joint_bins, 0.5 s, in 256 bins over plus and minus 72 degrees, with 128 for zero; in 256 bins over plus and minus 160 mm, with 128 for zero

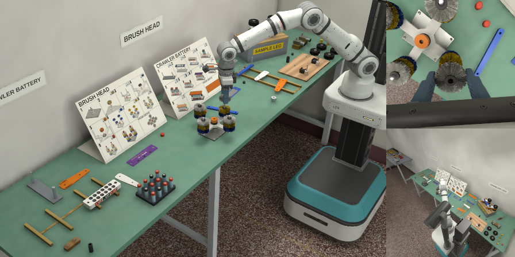R joints 38 45 70 0 65 8, 578 -409 143, 0 0 -100, -73 -68 0, 51. Torso joints 416. Base. Camera 2080 565 1239, -65 -50 -58, -61 79 0

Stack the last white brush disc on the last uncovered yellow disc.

128 130 129 128 125 128 108 128 128 128 128
